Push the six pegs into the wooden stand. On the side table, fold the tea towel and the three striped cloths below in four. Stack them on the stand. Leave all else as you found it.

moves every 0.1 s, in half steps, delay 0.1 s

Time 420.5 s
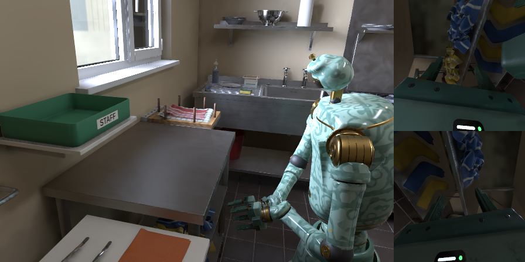C520 R546714549410537523464407509072e636661586 L546697511410537523536593491075e615662430

R441518510
R439514511
R441514513
R445510511
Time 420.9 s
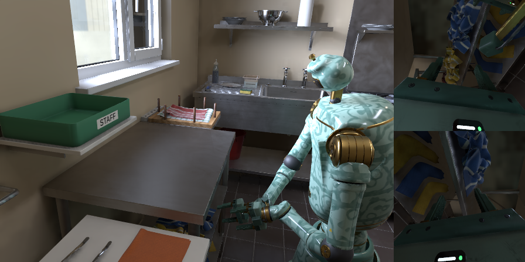C520 R533719551410537523464407509069e626659581 L546697511410537523536593491075e615662430

R452508510
R463506509
R473502508
R487500505
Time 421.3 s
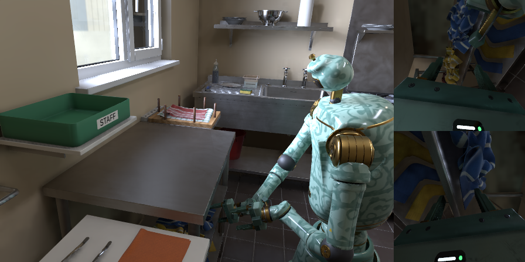C520 R523721554410537523464407509069e618657576 L546697511410537523536593491075e615662430

hold
hold
R501506499500500500497
R501510499
